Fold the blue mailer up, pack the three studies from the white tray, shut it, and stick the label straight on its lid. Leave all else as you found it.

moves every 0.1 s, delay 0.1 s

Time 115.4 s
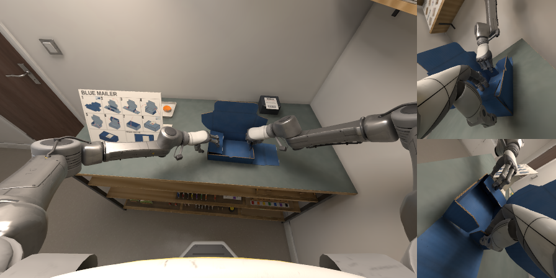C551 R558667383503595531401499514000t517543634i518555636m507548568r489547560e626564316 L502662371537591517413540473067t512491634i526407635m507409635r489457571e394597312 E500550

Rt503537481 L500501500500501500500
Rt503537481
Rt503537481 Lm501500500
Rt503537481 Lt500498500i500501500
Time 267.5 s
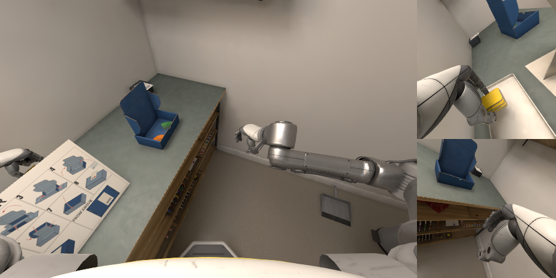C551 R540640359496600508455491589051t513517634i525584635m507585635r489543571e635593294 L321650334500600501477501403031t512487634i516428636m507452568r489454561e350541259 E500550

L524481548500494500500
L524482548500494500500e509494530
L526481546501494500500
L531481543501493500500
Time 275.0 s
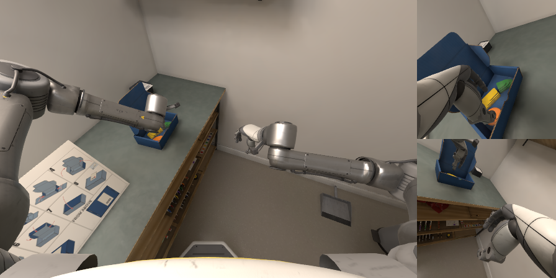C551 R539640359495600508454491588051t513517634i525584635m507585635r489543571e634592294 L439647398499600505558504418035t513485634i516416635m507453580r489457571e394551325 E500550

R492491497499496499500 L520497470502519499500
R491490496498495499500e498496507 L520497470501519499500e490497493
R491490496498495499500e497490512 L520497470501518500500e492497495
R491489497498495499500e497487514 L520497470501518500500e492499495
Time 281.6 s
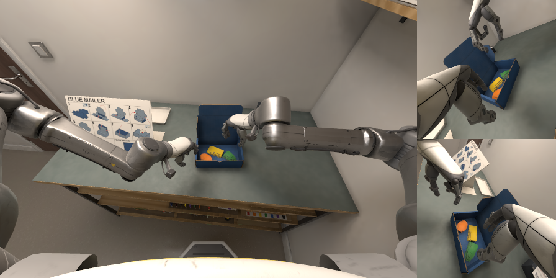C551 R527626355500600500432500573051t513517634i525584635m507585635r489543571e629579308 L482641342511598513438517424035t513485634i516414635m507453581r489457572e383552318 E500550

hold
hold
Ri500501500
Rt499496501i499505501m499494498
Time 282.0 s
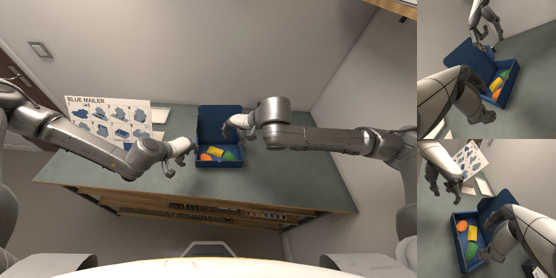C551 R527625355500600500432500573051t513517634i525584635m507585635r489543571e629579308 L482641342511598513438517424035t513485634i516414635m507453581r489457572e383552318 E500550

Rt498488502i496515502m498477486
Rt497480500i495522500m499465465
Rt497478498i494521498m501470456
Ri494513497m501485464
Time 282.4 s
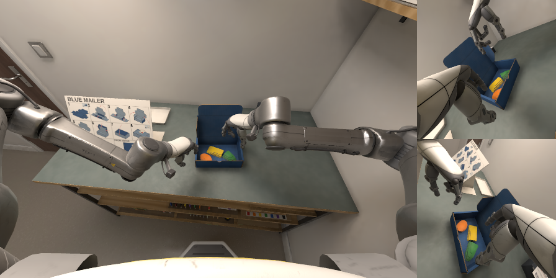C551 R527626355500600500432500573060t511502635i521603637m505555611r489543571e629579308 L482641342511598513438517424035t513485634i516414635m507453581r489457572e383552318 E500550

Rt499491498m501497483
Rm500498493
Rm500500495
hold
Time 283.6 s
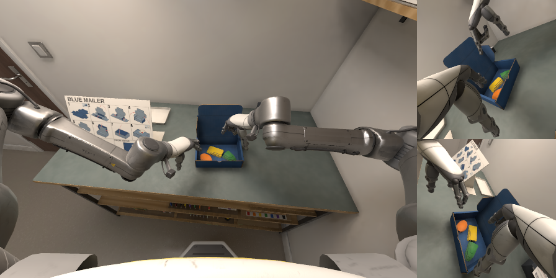C551 R527626355500600500432500573073t509490633i516610635m506547580r489543571e629579308 L482641342511598513438517424102t509510633i524390636m508393636r489457572e383552318 E500550

R499499500500501500500t501506501i500498500 L500500500500501499500t501496501i501500500m499503500
R497496502500504500500t501509501i500495500 L498501504501505497500t501492501i501503500m500509500
R494492505500508500500t502511501i500492500 L495503509502510495500t502490501i500506500m500512500
R491490507500511500500t502511500i500494499 L493505513503513494500t502490500i500507499m500511500
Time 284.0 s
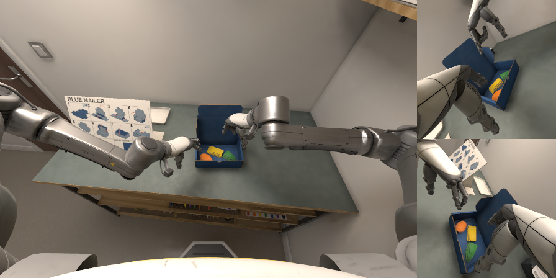C551 R526625356500600499435500576062t510497634i516603637m506547580r489543571e628579309 L481641343515598513434520427094t510504634i526394637m507395635r489457572e381553316 E500550

R490490507500512500500t502511498i500495498 L492506514504515492500t502491499m500511500
R490489508501513500500t502511495i500495499 L492506515504516491500t502491500i500505499m500511500
R490488508501513499500t503510492i500493497 L491507515504517492500t502490500i500507500m500511500
R490488508500513499500t503510490i500490493 L491507516504516492500t502490500i500510500m500505500
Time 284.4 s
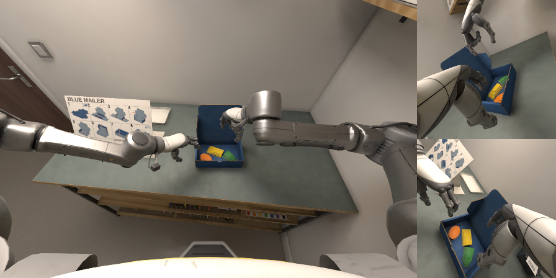C551 R522620360499600500450500587044t512511631i516596635m506547580r489543571e622581314 L479644349528595514423531445072t512492634i525401635m507409635r489457572e373562307 E500550

R490488509500514500500t501504495i500490490 L491507517503516492500t501496500i500511500m500505500
R491489509501514500500t501503496i500491491 L490508516503516492500t501497500i500510500
R491488509501513499500i500496495 L491507516504515492500t500498500i500504500
R492486512500513499500i500497498 L493507516506514492500t500499500r500500499
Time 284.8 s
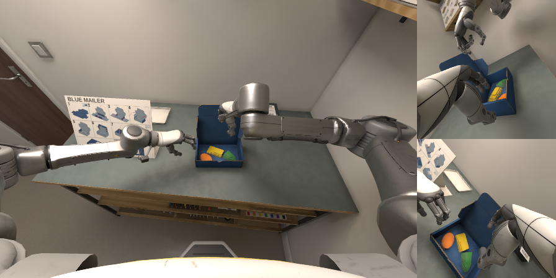C551 R518616364500600500469500595030t514518623i516583624m506547580r489543571e614581320 L476647356541591510416542467055t513485634i525414636m507415635r489457572e370584295 E500550

R494483516500513500500t500501500 L494507515508513493500t500493499i500502499m500504499r500500498
R495482520500513500500t499499503i500498499 L493507514509512493500t500499500i500502500m499500500r500500499
R496480523501512500500t500506501i501492498m500500498r500500498 L496508514510510494500t500497500i500502500m500501500
R499480526501511500500t500501500i500499500m501500500r500501500e483484513 L503517515511507495500t500502501i500500501m500498501r500500501
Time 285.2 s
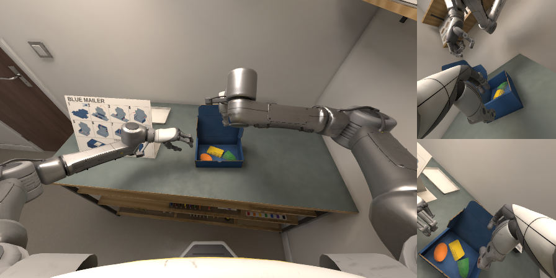C551 R515609372500600499488501599029t514518624i517581623m506547580r489543571e604579326 L473650363553584512416554489049t513482634i525416635m506417635r489457570e375598292 E500550

R501483527501508500500t500505499i500497500m500500499r500500499 L510525513510503497500
R502494524501505500500t500499499i499505501m500500501r500500501 L513526508509498499500m500499500
R501506517t500499499 L511523503508495500500
R501513509 L506518500506495501500
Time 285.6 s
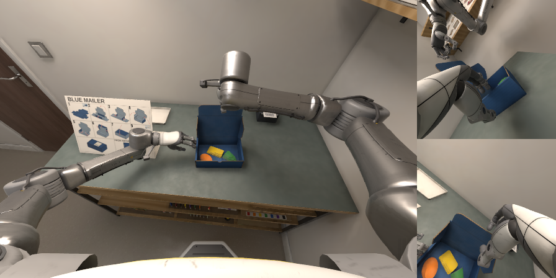C551 R514605383500600500499500600025t515522623i517579623m507547580r489544571e599574330 L477660369556580522418558499052t513483634i525415636m507416636r489457571e384609291 E500550

R501514505 L502513498504497501500
R501514502 L501509498
R501516501500500500500 Li501505500
R502516500
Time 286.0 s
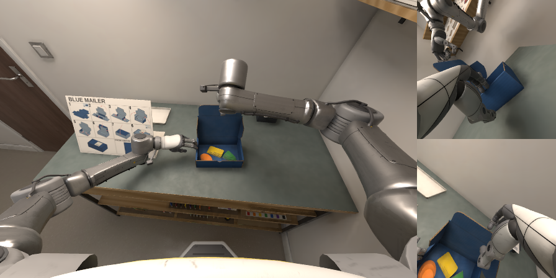C551 R514611386500600500499500600028t515520622i516582623m507547580r489544571e598577331 L477664370556578528419559499055t513483634i525410636m506413635r489457571e387614289 E500550

R501514497 L503506499i501508500m501503500
R501509485 Li501509499
R501506472 Lm500503500
R501509467e507508494 Li501510499m500503500
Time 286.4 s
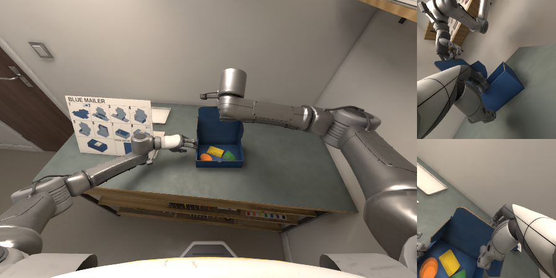C551 R514615382500600501499499600028t515520622i516582623m507547579r489544571e599581329 L477663370557577528420559499055t513483634i525411635m507414635r489457571e387614289 E500550

R501511468 Li501511500m500503500
R501515471499500500500m500501502
R502517476501500500500m500501503 Li501511499
R502519485506500500500i500499500 Li500512499
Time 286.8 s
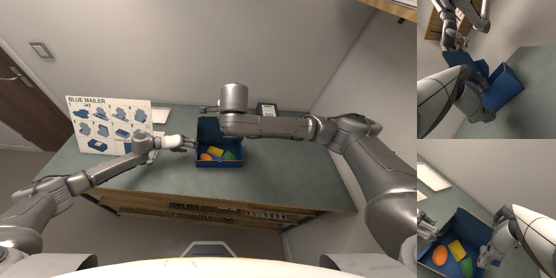C551 R514618370500600504499496600028t515520622i516583623m507546577r489544571e601584327 L477663370557577528419559499054t513483634i526412635m507415635r489457571e387615290 E500550

R502519495511500499500m500501505 Lm500503500
R502518502514500499500i500498500 L502507499500500503500i500513499
R502517506516500500500e504514491
R502517507516500501500i500498501m499502507e504514491 Li501514499
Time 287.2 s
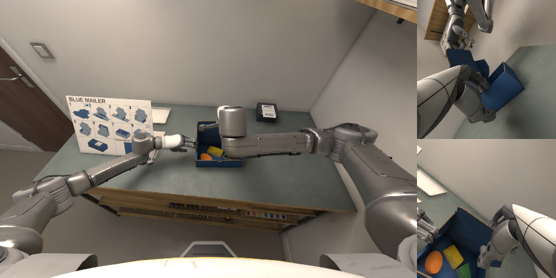C551 R514621369500597524499476597027t515520622i516583623m507545576r489544571e602590325 L477663371556577529419559499053t513483634i525413635m507416635r489457571e387615290 E500550

R502517508516500501500m499502507e503515491
R502515507516500500500i501496500m499503507e502514491 Lm501502500
R502512506517500500500i501495500m500503506e501513491 Li500515499
R502512505518500500500i501494500e500514491 Lm500501500
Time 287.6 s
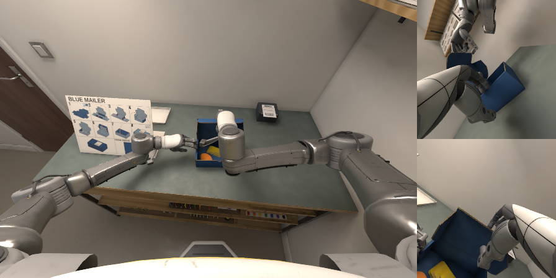C551 R514624372500587549499451587029t515520622i516584624m506547581r489544571e603596321 L477663370557577528420559499053t513483634i526413635m507416635r489457571e387615289 E500550

R501512505518500500500e499514492 Li499516499
R501512504517500500500i500493499m500501502e498513493
R502512503518500500500i501492498m500501502e498512493 Li499517499
R502513502518500500500m500501501
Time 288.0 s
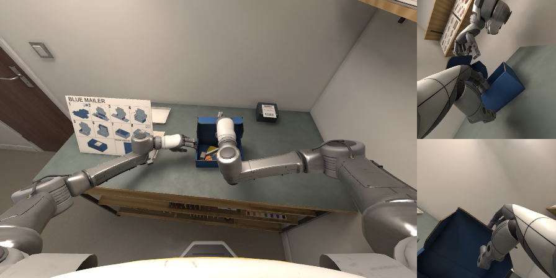C551 R514627374500571571499429571029t515520622i516584625m507548583r489544571e602601318 L477663370557577528420559499052t513483634i526414636m507416635r489457571e386615289 E500550

R502513502518499500500i501492498
R501514502517499501500 Li499517498m500499500
R501515502515500501500i501492498m500500501 Li499518498
R501515502513500500500e491509498
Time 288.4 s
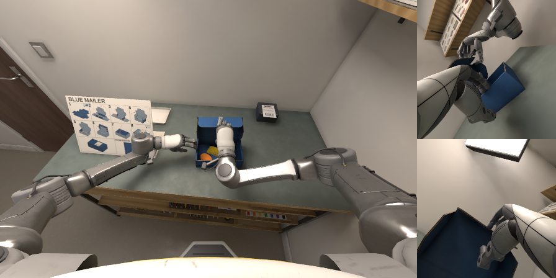C551 R514631375499549587500413549029t515520622i516582624m507549583r489544571e600607315 L477663370557577528420559499052t513483634i526414636m507416635r489457571e387615289 E500550

R501514502510500500500m500500499e492506500
R501511502507500500500m500499497 Li499518497
R501506501502500500500
R501492498493500500500
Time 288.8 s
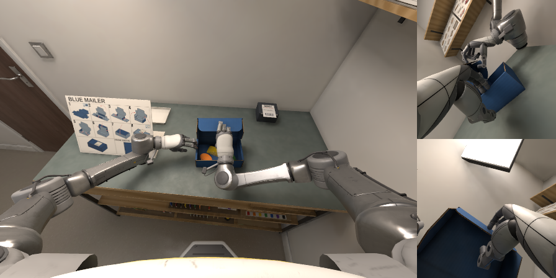C551 R514635376499536593500407536028t515520622i517581623m507548582r489544571e596610314 L477663370557577528420560499052t513483634i525414636m507416635r489457571e386614289 E500550

R501478495485500500500m500499499 Li500518497
R499472495481500500500
R497472497481500500500i500498500e507483509 Li500519497
R493472501482500500500i499503500e500482513 Li499519497
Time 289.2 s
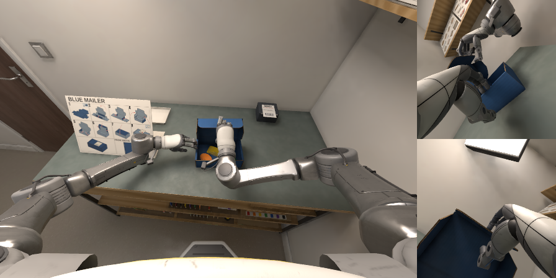C551 R514627374499556583500417556025t515520622i517576622m507547580r489544571e600607314 L477663370557577528420560499052t513483634i526415635m507416635r489457571e386614289 E500550

R490471506482500500500i499505501e494481516 Lm499498500
R485471510481500500500i499505501e487481519 Lm499498501
R482472513481500500500e482481520
R482476517482500500500e480480520 Li499519497m500498501
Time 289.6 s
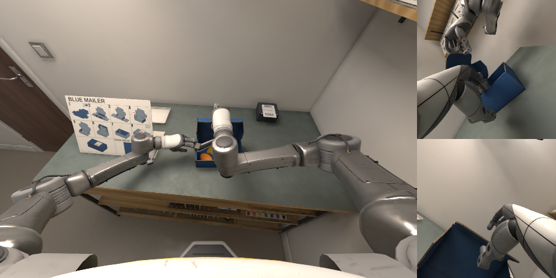C551 R509616376499577564499436577027t515520622i517580623m507547580r489544571e598599321 L477663370557577528420560499052t513483634i526415635m506416635r489457571e386614289 E500550

R482482519482500500500e479480519
R483491520481500500500 Lm500497501
R484499519482500500500 Li499520497
R488509514485500501500 Lm501497501
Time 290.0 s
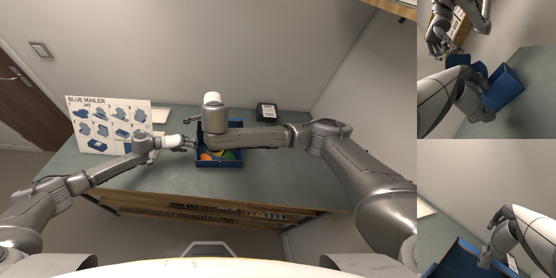C551 R501611383500591541499459591028t515520622i517581623m507547580r489544571e589591329 L478663370557577528420560499052t513483634i526415635m506416635r489457571e386614289 E500550

R492514509489500501500
R497510504494500500500
R500503501 Lm501496501
hold
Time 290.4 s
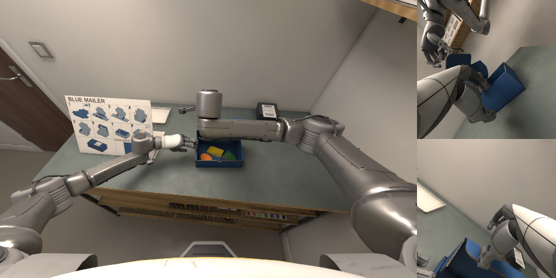C551 R497615386500596527499473596028t515520622i517581623m507547580r489544571e584590331 L478663370557577528420560499052t513483634i526415635m507416635r489457571e387614289 E500550

Li498521497
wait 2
R502501501
R503501502
R502501501
Li499522496m500496501
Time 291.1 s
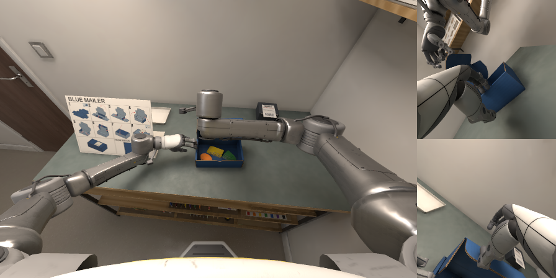C551 R498615386500596528499472596028t515520622i517581623m507547580r489544571e584590331 L477663370557577528420560499052t513483634i526414636m507416635r489457571e386614289 E500550

hold
Lm500495501
R501505492t500500501
R500512480499500500500e503508496 Li498522496
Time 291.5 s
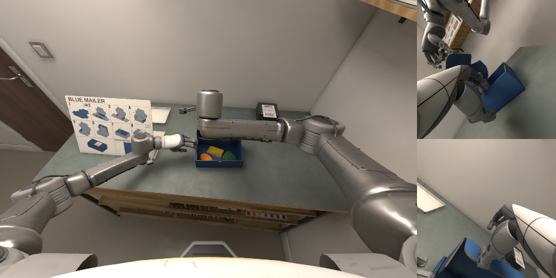C551 R498615386500596528499472596028t515520622i517581623m507547580r489544571e584590331 L477663370557577528420560499052t513483634i526415636m507416635r489457571e386614289 E500550

R500519471498500500500e503513493
R501524467e503518490 Li498523496
R501529467500500500500e503522487
R500534471501500500500t500499500e503523486
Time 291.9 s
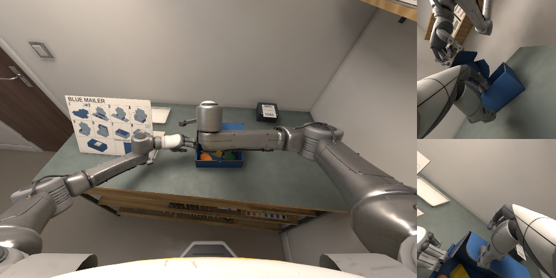C551 R498622375500597526499474597027t515521623i517581623m507547580r489544571e586595328 L477663370557577528420560499052t513483634i525415636m507416635r489457571e386614289 E500550

R500536478503500500500t500498500
R501536485504500500500 Li499523495m501494501
R501534491504500500500t500498500
R501530495504500500500e501513490
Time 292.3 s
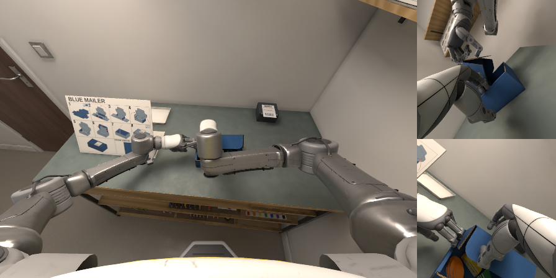C551 R498636366499595530499470595027t515520622i517581623m507547580r489544571e587605322 L477663370557577528420560499052t513483634i525415636m507416635r489457571e386615289 E500550

R501525497504500500500e501509493
R501522499503500500500m500501503 Li499523496
R501516501502500500500t500503500m500501504
Rm500501504 Lm500498501
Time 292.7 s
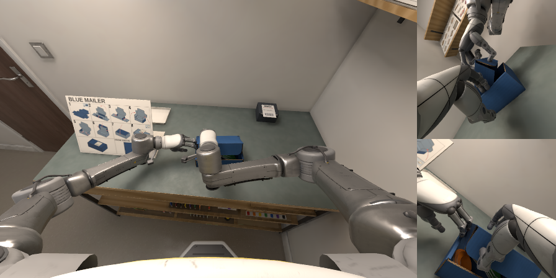C551 R498646364499594535499465594032t514516622i517581623m507546577r489544571e587610318 L478663371557577528420560499053t513483634i525416635m507413636r489457571e386615290 E500550

R501503502t501505500m500500502
Rt501506500 Lm499499500
Rt501506500 Lm499500500
Rt501507500 Lm499501500
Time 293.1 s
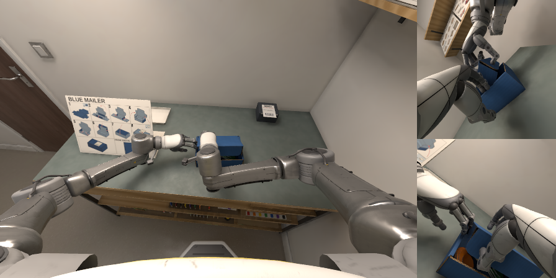C551 R498648363499594535499465594031t514517622i517581623m507547581r489544571e587611317 L478663370557577528420560499053t513483634i525415635m508413636r489457571e387615289 E500550

R502501503501499500500m499500501 Lm500501500
R502503501502499500500t501507500 Lm500501499
R502509498504500500500
R502515496507500500500t501507499
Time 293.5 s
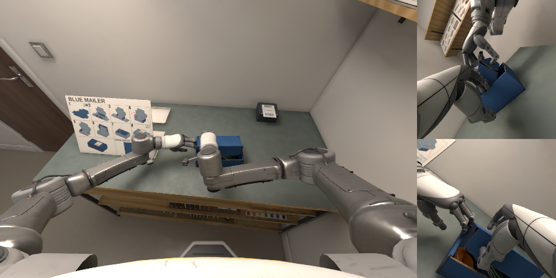C551 R498649363499593536498464593029t514519623i517581623m506547581r489544571e587611317 L478663370557577528420560499052t513483634i525416635m507414636r489457571e387615289 E500550

R502517494509500500500
R502515494m501499500 Lm500499500
R502507496498500500500e502500499
R502501497493500500500e503495503
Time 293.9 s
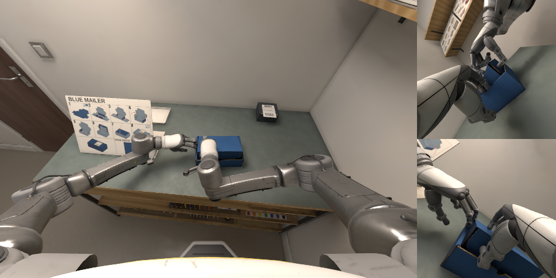C551 R498654361499589545498455589028t515520623i517581623m506548581r489544571e587615313 L478663370557577528420560499052t513483634i525416635m507415635r489457571e387615289 E500550

R502498497490500500500
R502498497488500500500t501505499m500499499 Lm500501500
R502499498485500500500m500500499
R501501498483500500500t500502499e501492507 Li499522496
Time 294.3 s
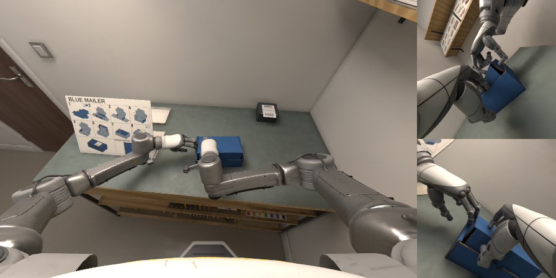C551 R499655359499595532498468595026t515523622i516584624m507546581r489544571e588614314 L478663370557577528420560499052t513483634i525416635m507415635r489457571e387615289 E500550

R501503497482500500500t500497500i501496500
R500505496484500500500t499495501 L500504498500500503500
R500508496487500500500 L500493498
R500509496492500500500i500497499 L501484499499500505500
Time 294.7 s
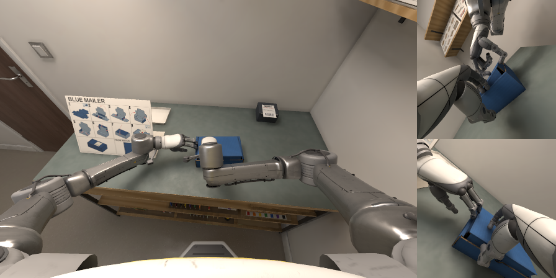C551 R499656356500600508498492600025t515523622i517582624m507547580r489544571e588611316 L478662370557577528420560499051t513483634i526417635m507416635r489457571e386614289 E500550

R501509496t500499500 L502481501497500510500i499513497e490474518
R505501496499500500500i499500500 L504481503494500513500i500502499e492464527
R512486497 L506484503493500515500i501484503e495457534
R518473499i500501501 L507486504493499516500i501481503e500452538
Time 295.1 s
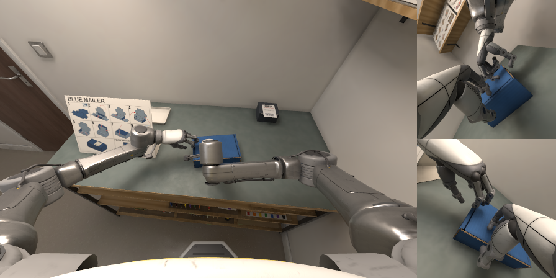C551 R500659354500600500498500600027t515520622i517579623m507547580r489544571e589612315 L479656370547585524413550496041t513483634i525436632m507416635r489457571e382604294 E500550

R519471500i500501500 L508487504492499516500i500484503e506450538
R514477500i500501500 L507487504492499515500i500492501e512450538
R507489499 L506488503492500515500
L506489504492500516500
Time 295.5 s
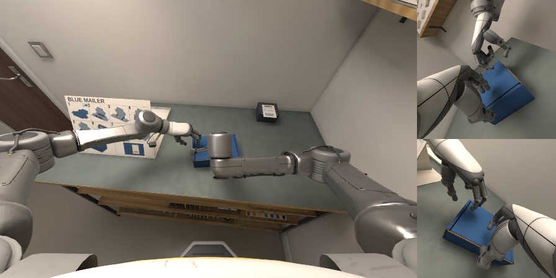C551 R506649354500600500498500600027t515520622i517581623m507547580r489544571e595607316 L480652372526595514405528490051t513483634i525417635m507416635r489457571e383583310 E500550

L506488504492500516500
L506489504493499514500
L505491503495499511500
L503494501497500508500
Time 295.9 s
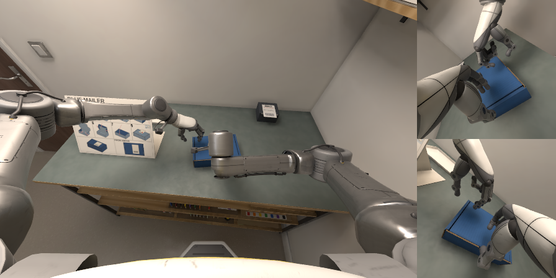C551 R506648354500600500498500600027t515520622i517581623m507547580r489544571e595607316 L481647373505600503401505487051t513483634i526416635m507416635r489457571e392564323 E500550

L502496500498500504500
hold
hold
hold
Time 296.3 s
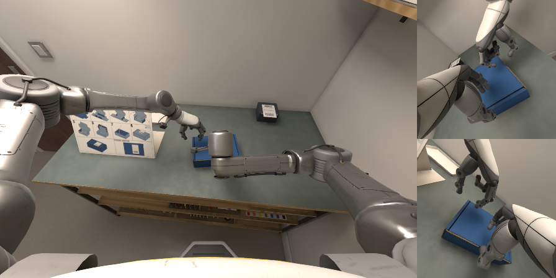C551 R506648354500600500498500600027t515520622i517581623m507547580r489544571e595607316 L482646374498600499401498487051t513483634i526415635m507416635r489457571e396559326 E500550

hold
R500499499 L501500498
R500499498
L501500498
hold
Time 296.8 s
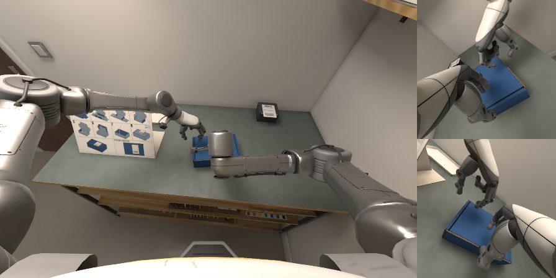C551 R506648354500600500498500600027t515520622i517581623m507547580r489544571e595607316 L482646374498600500401498487051t513483634i526416635m507416635r489457571e396559326 E500550

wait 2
Rt499498503i500504504m500500504
Rt498491508i502513510m499504521
Rt496480511i502524511m498527545
Rt495474508i508525507m499552548
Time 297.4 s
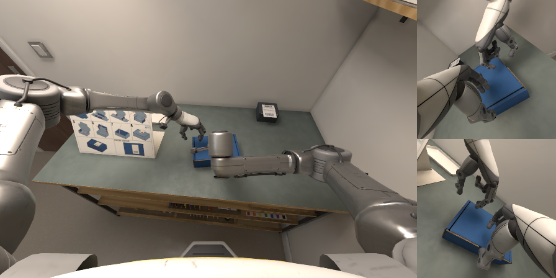C551 R506648354500600500498500600038t513515628i517590631m506547593r489544571e595607316 L482646374498600500401498487051t513483634i526415635m507416635r489457571e397559326 E500550

Ri506514502m501554532
Ri506504500m502541511
Rt499496499i503502500m501521502
hold
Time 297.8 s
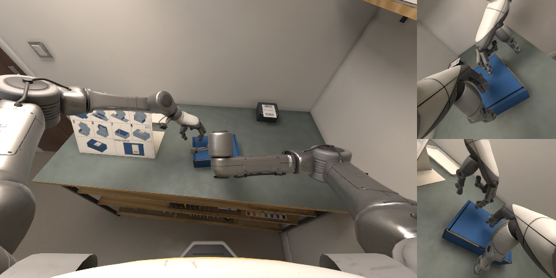C551 R506648354500600500498500600098t509492634i524606637m506607636r489544571e595607316 L482646374498600500401498487051t513483634i526415635m507416635r489457571e397559326 E500550

R502499499500499500500t500502500i501504499m500498500
R513498503499493500500t501506500i500497500m500492499
R526497507497487500500t501509500i500492500m500489499e535478497
R534496510496483499500t502510500i500490500m500490500
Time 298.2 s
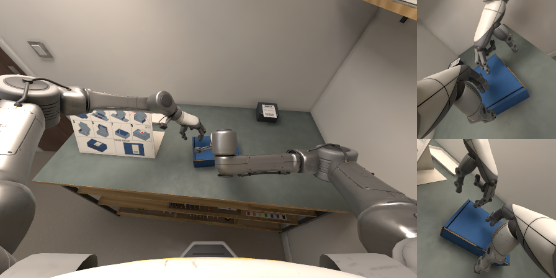C551 R510648355500600499491501600096t510495634i526609636m507606635r489544571e598606315 L482646374498600500401498487051t513483634i526415635m507416635r489457571e397559326 E500550

R536496511495481499500t502510500i500490500m500490500
R530496511495481499500t502511500i500490500m500489500
R522495512494481499500t502511500i500489500m500489500
R518495513494481498500t502511500i500489500m500489500
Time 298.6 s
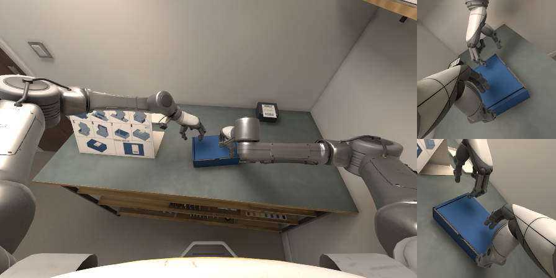C551 R523646360504600492464509593070t512508634i526596635m506593635r489544571e614593313 L482646374498600500401498487051t513483634i526415635m507416635r489457571e396559326 E500550

R517495513494482498500t502511500i500489500m500489500
R516495512495482498500t501509501i500489500m500495500
R516496511495481497500t500502500i500495500m500495500
R516497511496481496500t500502500i500496500e500473510
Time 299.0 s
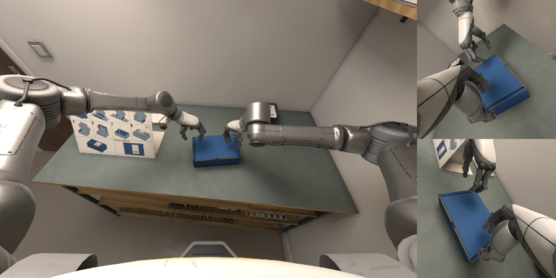C551 R530645366511598486441518578045t514520634i526582635m506582635r489544571e620581315 L482646374498600500401498487051t513483634i526415635m507416635r489457571e396559326 E500550

R515497511496482496500m500498500
R516497512496482495500t501510499i499494499m500496499r500500498
R516497512496482495500t500501500i500499500m501500500r500500501
R515497511496481495500t500503500i500498500m500498500r500500501
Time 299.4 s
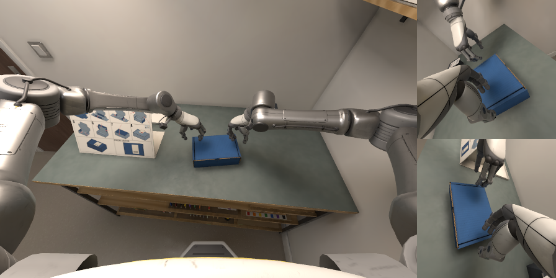C551 R538644371522596485423527558037t514525634i525577635m506578635r489544570e620571318 L482646374498600500401498487051t513483634i526415635m507416635r489457571e396559326 E500550

R515497510497481495500t499497501i500502501m500502501r500500501
R515498510497482495500i500501500m500501500
R515498510497482495500
R515499510498481494500
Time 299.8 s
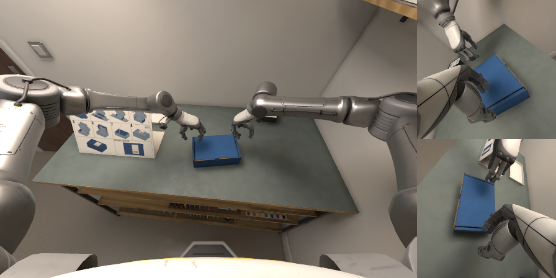C551 R545644376533594488413535533040t514523634i525579636m507579635r489544571e617565322 L482646374498600500401498487051t513483634i526415635m507416635r489457571e396559326 E500550

R516500511499481493500
R516501510500482493500
R516501510500482494500
R516501509500481494500
